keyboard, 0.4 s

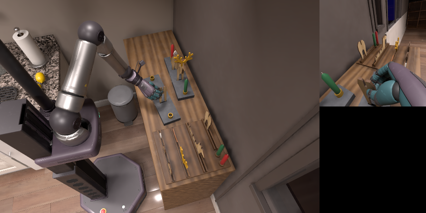R -35 993 750, 65 70 30, 42 -1 -91, 2, tips 15 40 124, 21 57 124, 4 56 123, -12 65 122, -28 67 109. Base. Camera 1142, -3 84 54, 100 4 0

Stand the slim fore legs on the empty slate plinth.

> f1 q1 x2
